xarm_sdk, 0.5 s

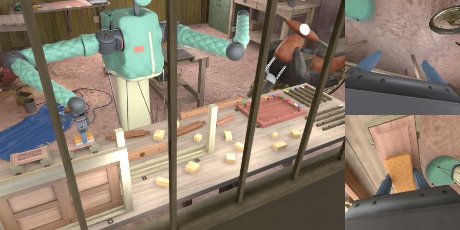R 545 -578 74, 0 -1 -100, -100 8 0, 54. L 248 767 283, 0 0 -100, 0 100 0, 110. Base. Camera 1907 -810 1038, -73 43 -54, 51 86 0
right.set_servo_cartesian([544.7, -578.4, 74.1, -179.8, -0.3, -94.7])
right.set_gripper_position(417)
left.set_servo_cartesian([248.0, 767.0, 283.4, -180.0, -0.2, 180.0])
left.set_gripper_position(850)
base.move(0.0, 0.0, 0.0)

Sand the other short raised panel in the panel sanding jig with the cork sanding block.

right.set_servo_cartesian([541.8, -594.6, 79.7, -179.9, 0.1, -94.7])
right.set_gripper_position(341)
left.set_servo_cartesian([246.4, 766.1, 284.5, -180.0, -0.2, 180.0])
base.move(0.1, 0.2, 0.1)
